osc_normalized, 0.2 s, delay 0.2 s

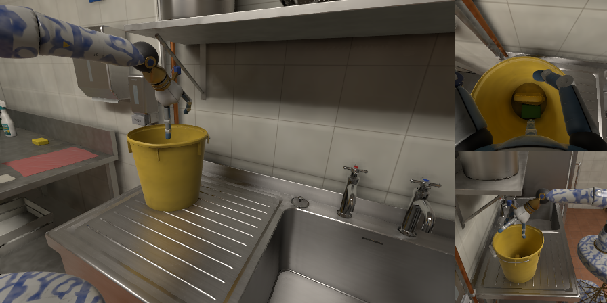R 415 564 1226, 42 60 -68, 48 -78 -39, 142, tips 0 -112 126, 11 6 145, -98 57 126. Camera 344 -239 1356, 28 90 -33, 96 -29 3

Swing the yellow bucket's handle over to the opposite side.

[0.111, 0.031, -0.048, 0.036, -0.026, 0.000, -0.92, 0.000, 0.000, 0.000, -0.027, -0.019, -0.025, 0.000, 0.000, 0.000]
